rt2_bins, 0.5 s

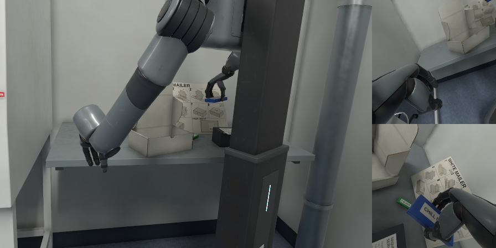R 367 -415 1020, -5 -13 -99, 99 15 -7, 53, tips 16 14 123, 27 84 125, 6 84 125, -16 84 122. L 220 340 879, 8 -28 -96, -93 32 -17, 28, tips 16 -25 124, 25 -68 125, 6 -69 125, -15 -69 121. Base. Camera -540 841 1224, 64 -74 -22, -74 -67 8

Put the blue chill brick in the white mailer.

0 127 183 63 160 118 116 154 129 128 129 129 129 128 128 128 128 127 129 129 128 128 128 128 128 128 182 128 128 128 128 128 128 128 128 128 128 128 128 128 128 128
